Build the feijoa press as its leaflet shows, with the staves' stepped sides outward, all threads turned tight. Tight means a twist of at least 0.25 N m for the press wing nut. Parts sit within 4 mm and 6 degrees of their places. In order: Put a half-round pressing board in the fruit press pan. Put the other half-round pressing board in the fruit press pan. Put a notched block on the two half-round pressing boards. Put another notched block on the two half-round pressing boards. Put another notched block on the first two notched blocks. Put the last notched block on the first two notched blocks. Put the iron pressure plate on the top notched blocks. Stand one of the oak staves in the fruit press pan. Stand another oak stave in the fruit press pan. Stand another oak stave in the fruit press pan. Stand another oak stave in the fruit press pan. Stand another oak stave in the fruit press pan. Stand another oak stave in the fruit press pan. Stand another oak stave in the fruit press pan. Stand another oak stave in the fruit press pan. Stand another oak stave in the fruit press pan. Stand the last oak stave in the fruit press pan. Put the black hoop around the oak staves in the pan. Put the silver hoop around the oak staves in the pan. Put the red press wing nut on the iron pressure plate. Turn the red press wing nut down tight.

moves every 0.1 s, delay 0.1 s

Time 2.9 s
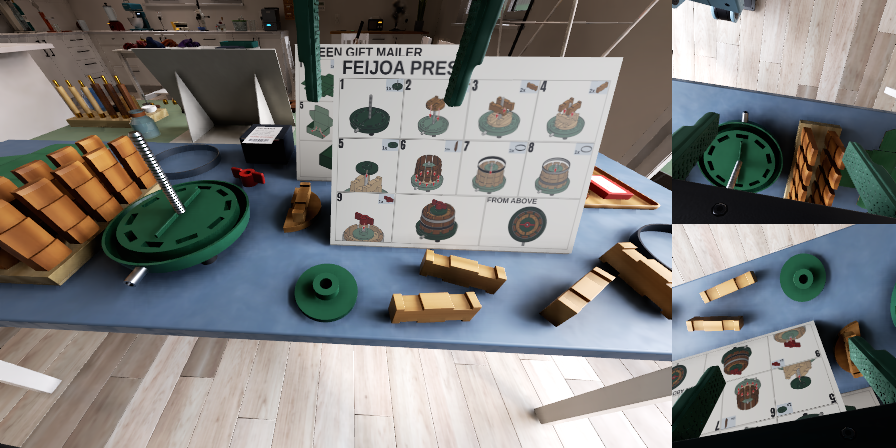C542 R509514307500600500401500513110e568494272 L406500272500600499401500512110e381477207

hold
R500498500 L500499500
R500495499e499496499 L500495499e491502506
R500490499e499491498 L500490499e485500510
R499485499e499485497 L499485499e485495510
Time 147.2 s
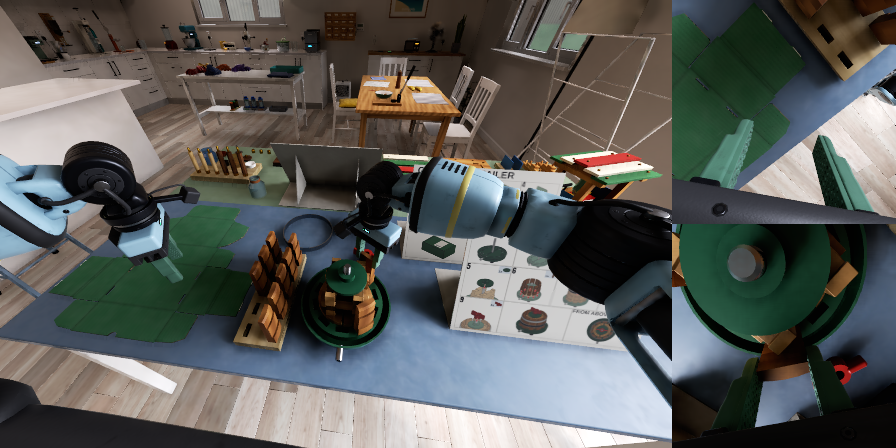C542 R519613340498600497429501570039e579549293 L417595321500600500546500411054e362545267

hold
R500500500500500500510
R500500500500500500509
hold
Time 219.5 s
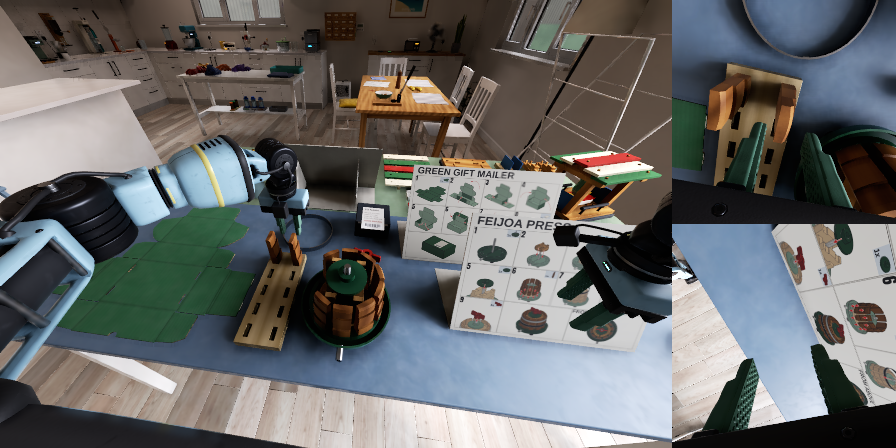C542 R601595298500600500534500594048e641541232 L468610362500600500599500487032e413549307

hold
L500501500
L501505500
L501511500
L500519500
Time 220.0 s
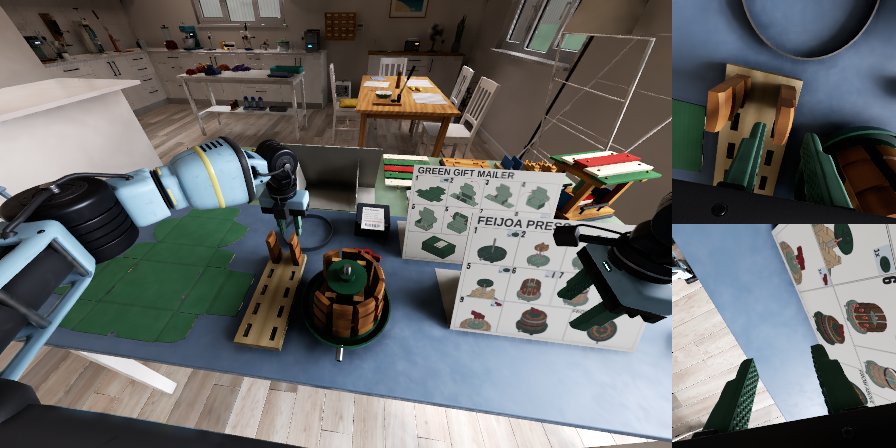C542 R601595298500600500534500594048e641541233 L468612362500600500599500487032e413551308

L500525500
L499522500
L500514500
L500507500
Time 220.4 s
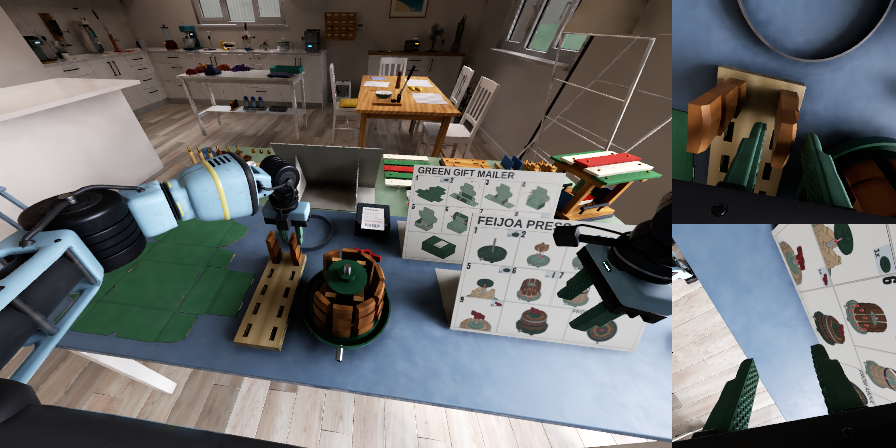C542 R601595298500600500534500594048e641541232 L468621362500600500599500487032e414555307

hold
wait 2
L500500500500500500468
hold
hold
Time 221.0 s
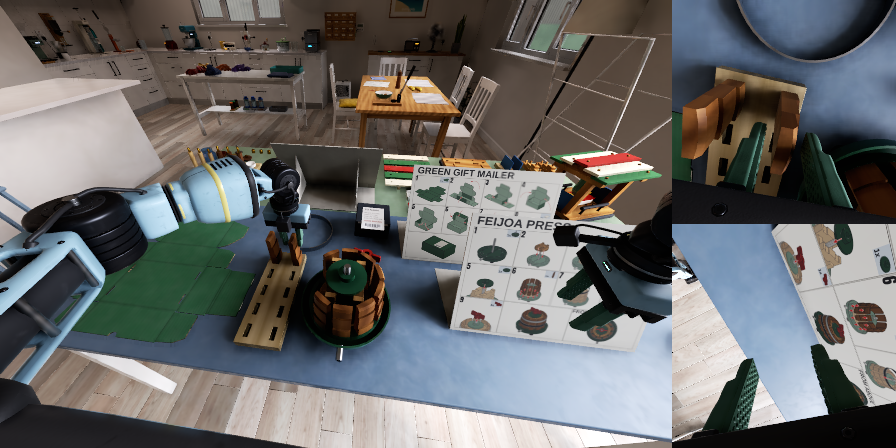C542 R601595298500600500534500594048e641541233 L468621362500600500599500487016e414555307

hold
hold
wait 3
L500494500
L500487500
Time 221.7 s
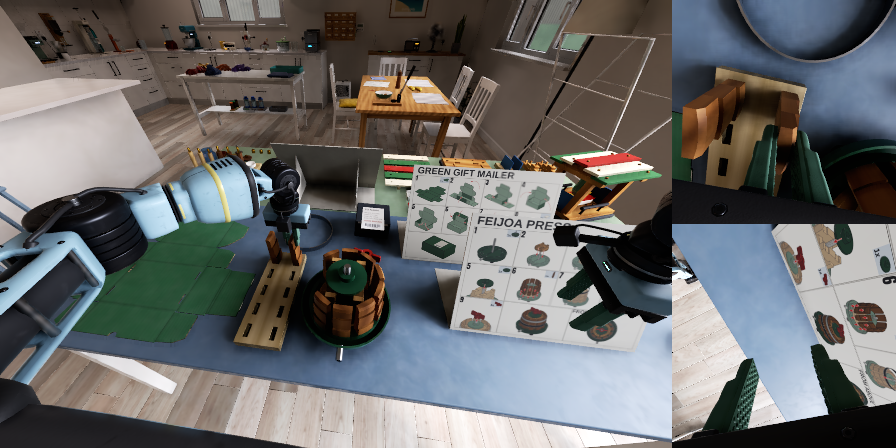C542 R601595298500600500534500594048e641541232 L468619362500600500599500487013e414555307

L500481500
L501478498499504500500
L504474491500519500500
L507473483500536500500
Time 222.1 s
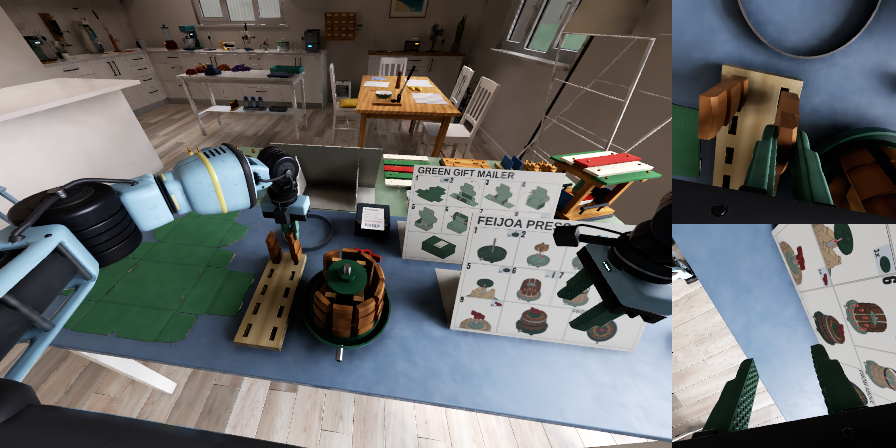C542 R601595298500600500534500594048e641541232 L469610360500600500595500468013e413550307

L510480477500547500500
L511489474500552500500e493491498
L511495473500554500500
L511496474500554500500
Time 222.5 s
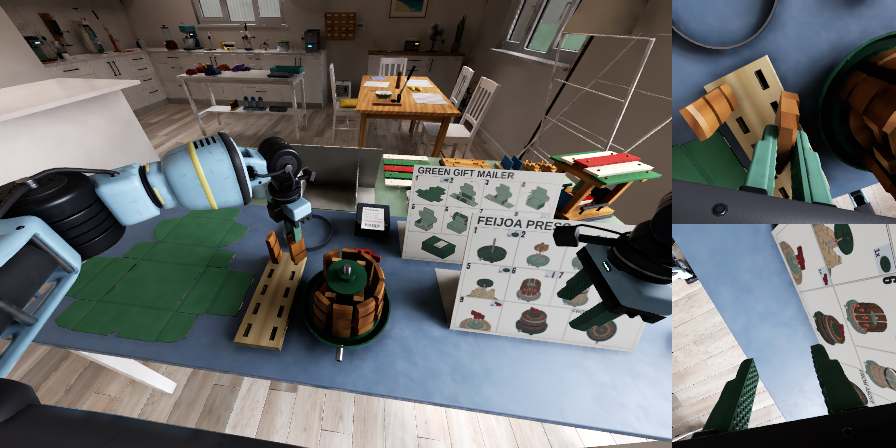C542 R601595299500600500534500594048e641541233 L474605349500600500545500411013e409547306

L511496474500554500500
L511495474500555500500
L511495474500555500500
L511495474500554500500e499495500
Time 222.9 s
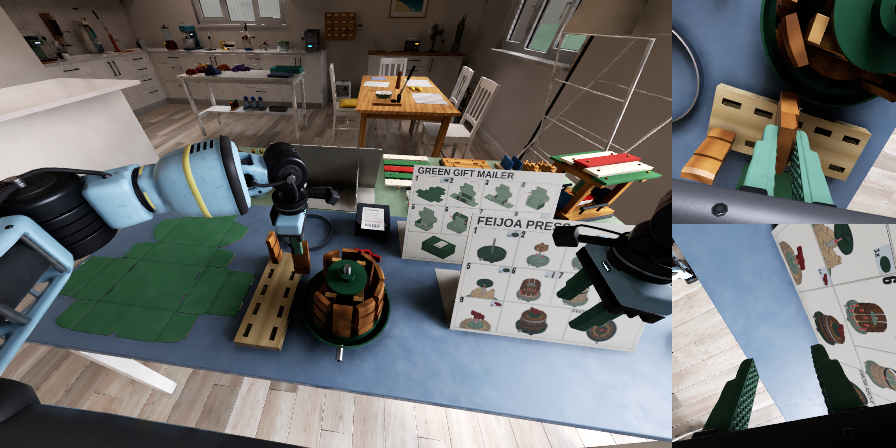C542 R601595299500600500534500594048e641541233 L478603339500600500476500403013e408547306

L512495474500554500500e500495500
L512497474500554500500e500497500
L511501474500554500500
L510507476500550500500
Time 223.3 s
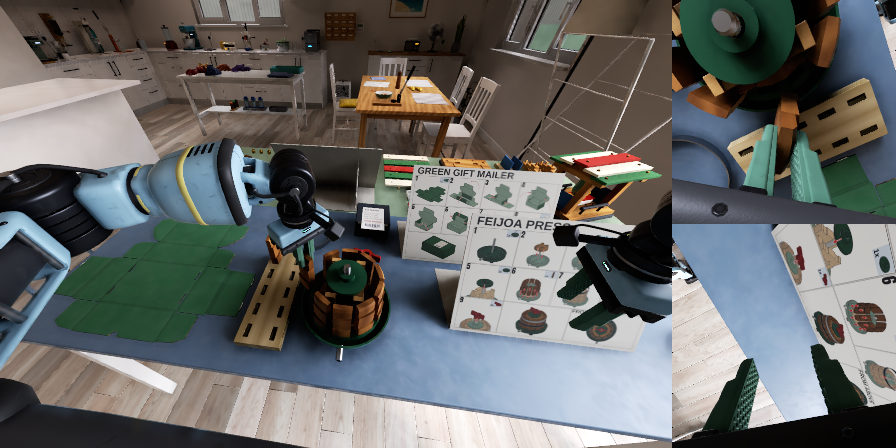C542 R601595299500600500534500594048e641541233 L483602328500600500413500450013e408545306

L507513483500535500500
L504517491499519500500
L502513497499508500500
hold
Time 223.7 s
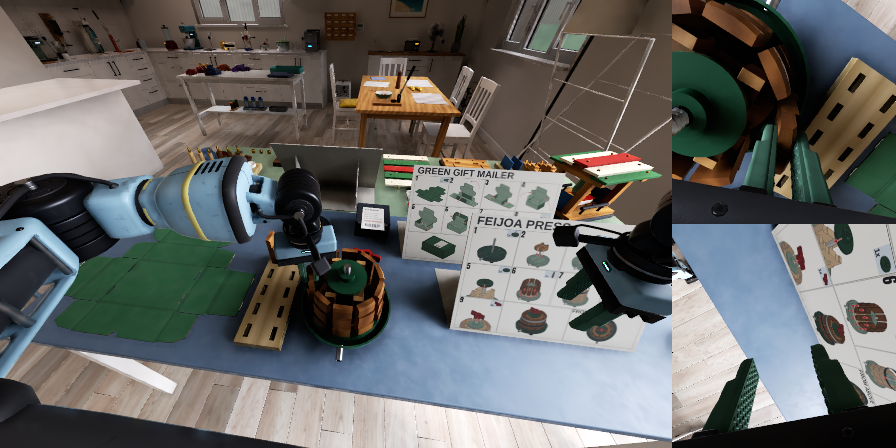C542 R601595298500600500534500594048e641541232 L485608323500600499401500484013e410548306

L500500500
hold
hold
L500501500
L501503499
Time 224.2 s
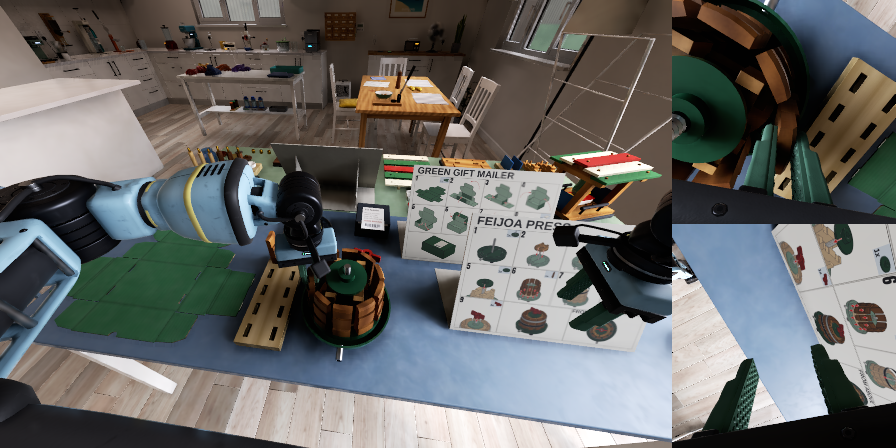C542 R601595298500600500534500594048e641541233 L485608323500600499401500483013e410549306

L501505499
L501505500
L500505500
L500505500
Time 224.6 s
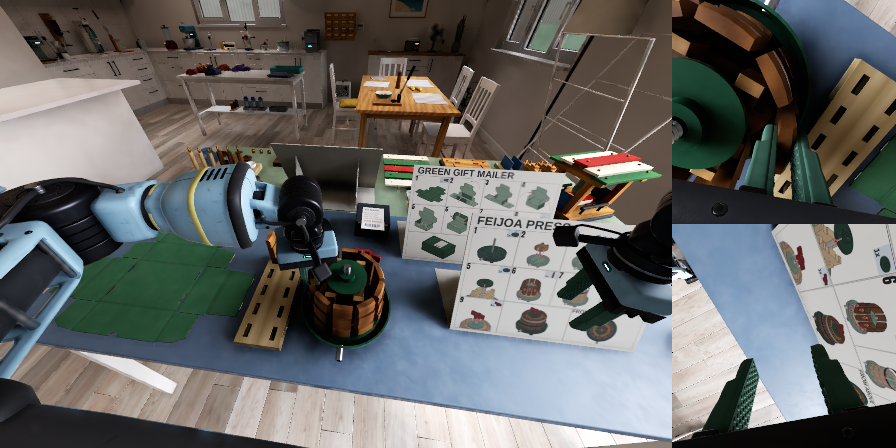C542 R601595298500600500534500594048e641541233 L485611323500600499401500483013e410550306

L500505500
L500506500
L500506500
L500505500
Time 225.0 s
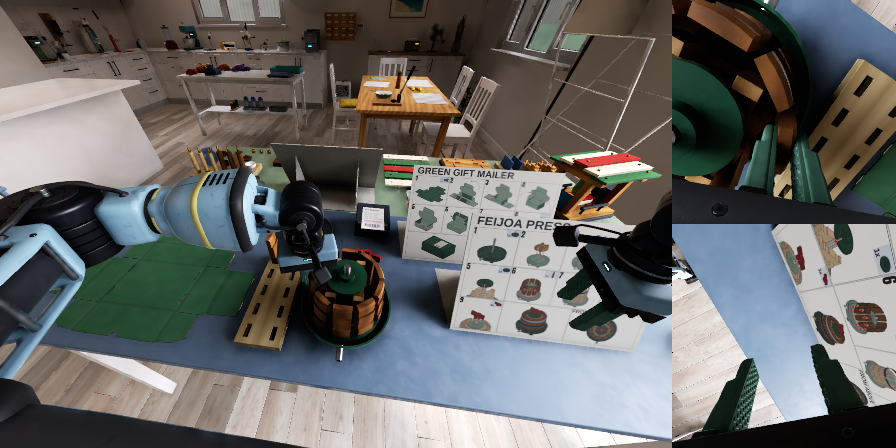C542 R601595298500600500534500594048e641541233 L485613323500600499401500483013e410551306

L500505500
L500504500
L500502500
hold
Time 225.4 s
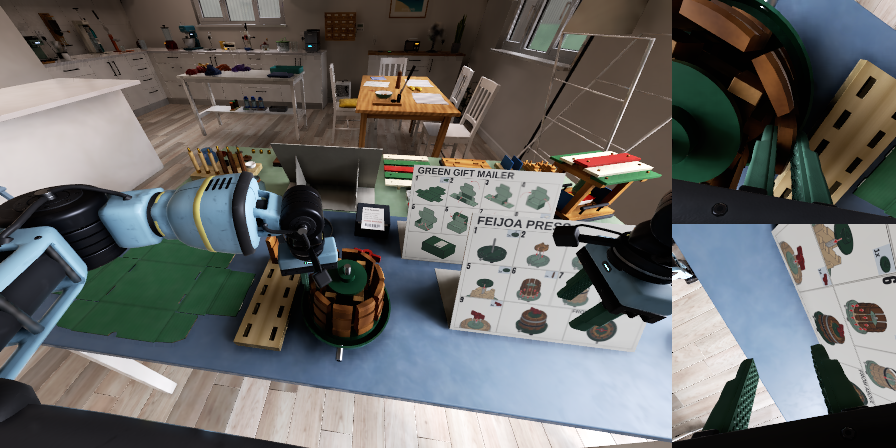C542 R601595298500600500534500594048e641541233 L485614323500600499401500483013e410552306

hold
L500501500500500500510
L500501500500500500508
hold
hold
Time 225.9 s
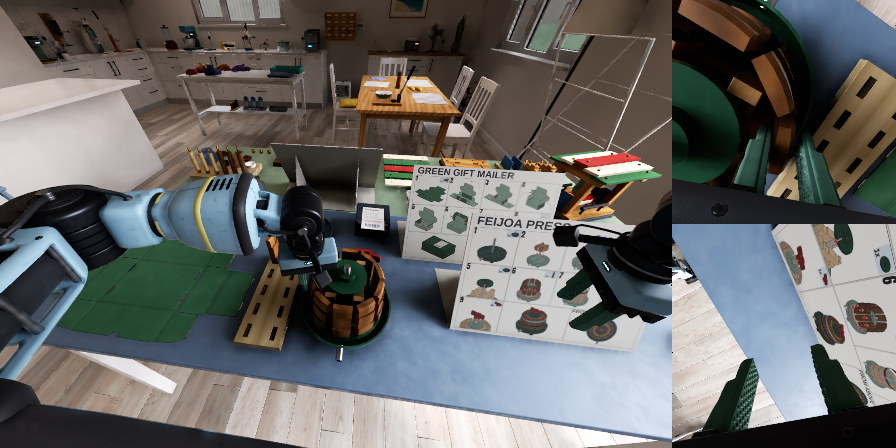C542 R601595298500600500534500594048e641541233 L485615323500600499401500483021e410552306

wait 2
L500491500
L500481500
L499466501
L495458505500501500500
